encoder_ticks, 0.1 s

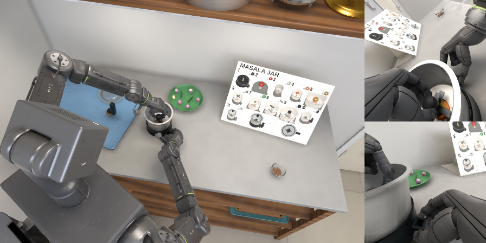R joints 29 5 -65 75 -11 -40 109, 524 130 24, 17 68 -71, 97 -25 0, 16, tips 12 23 105, 21 51 105, 5 52 106, -8 36 47, -18 35 43. L joints 87 50 -122 93 81 -19 5, 537 207 83, -1 1 -100, -73 68 1, 17, tips 13 -24 104, 20 -55 105, 5 -54 105, -8 -34 49, -18 -33 44. Torso joints 796. Base. Camera 43 -269 1082, 45 31 -83, 62 -78 5
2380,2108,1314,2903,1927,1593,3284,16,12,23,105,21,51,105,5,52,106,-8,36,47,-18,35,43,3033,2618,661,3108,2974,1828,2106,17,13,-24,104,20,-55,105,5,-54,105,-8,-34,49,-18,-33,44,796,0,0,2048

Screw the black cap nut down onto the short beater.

2381,2106,1314,2901,1926,1592,3284,1,15,42,99,19,42,102,5,45,102,-8,37,47,-18,35,43,2927,2613,828,2992,3364,1666,1472,3,15,-43,97,18,-44,102,5,-44,101,-9,-35,47,-17,-34,44,796,0,0,2048
